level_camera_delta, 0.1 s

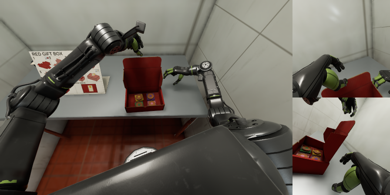R 166 497 495, -49 87 0, -83 -46 32, 72, tips 15 3 125, 23 90 125, 7 91 125, -10 40 66, -21 39 59. L -30 262 467, 42 84 34, 8 34 -94, 29, tips 15 -25 125, 24 -69 126, 6 -69 125, -10 -40 66, -21 -39 60. Base. Head -19 55. Camera 1403, 0 82 57, 100 0 0

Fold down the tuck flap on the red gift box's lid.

R495516502500490501499t500500500i500500500m500500500r500500500l500500499 L500500500500500500501t500500500i500500499m500500500r500500500l500499500 B500500500
